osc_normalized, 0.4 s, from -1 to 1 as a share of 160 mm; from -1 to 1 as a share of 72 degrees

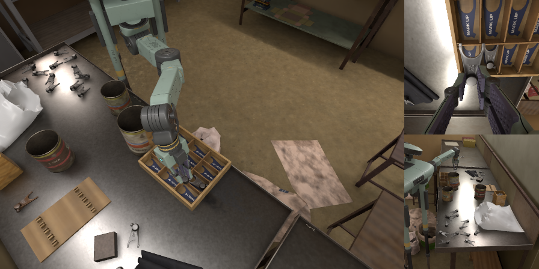R 961 -29 135, 27 11 -96, -42 91 -2, 19. Base. Camera 1289 -87 840, -53 20 -82, 37 93 -1

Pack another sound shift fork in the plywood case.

[0.160, 0.051, -0.233, 0.001, -0.002, 0.016, 0.85, 0.000, 0.000, 0.000]
